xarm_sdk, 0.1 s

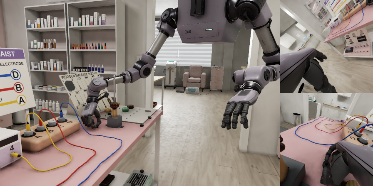R 517 -307 764, -18 29 -94, 91 42 -4, 10, tips 15 26 108, 22 60 110, 5 44 74, -11 40 66, -27 38 59. L 292 316 897, 20 14 -97, -97 19 -17, 96, tips 15 12 123, 26 -105 124, 5 -106 125, -16 -106 122, -40 -102 103. Base. Camera 1018 603 1141, -65 -74 -18, -75 66 1
right.set_servo_cartesian([516.6, -306.7, 763.6, -177.6, -19.8, 114.1])
right.set_gripper_position(91)
right.move_thumb(15.1, 26.5, 108.3)
right.move_index(22.0, 60.0, 109.7)
right.move_middle(5.0, 43.6, 74.1)
right.move_ring(-11.3, 40.1, 65.7)
right.move_little(-27.1, 37.9, 59.0)
left.set_servo_cartesian([292.2, 315.9, 896.9, -169.8, 10.3, -99.6])
left.set_gripper_position(850)
left.move_thumb(15.0, 12.0, 123.1)
left.move_index(25.9, -105.4, 124.4)
left.move_middle(5.0, -106.2, 125.3)
left.move_ring(-16.1, -106.3, 121.7)
left.move_little(-39.7, -102.0, 103.2)
base.move(0.0, 0.0, 0.0)

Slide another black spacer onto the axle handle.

right.set_servo_cartesian([514.6, -307.4, 785.7, -178.1, -20.0, 114.3])
right.set_gripper_position(0)
right.move_thumb(16.1, 33.5, 106.3)
right.move_index(21.0, 54.0, 106.7)
right.move_middle(5.0, 43.6, 71.1)
right.move_ring(-11.3, 40.1, 62.7)
right.move_little(-27.1, 37.9, 57.1)
left.set_servo_cartesian([292.2, 315.8, 896.9, -169.8, 10.2, -99.6])
base.move(-0.1, 0.0, 0.0)
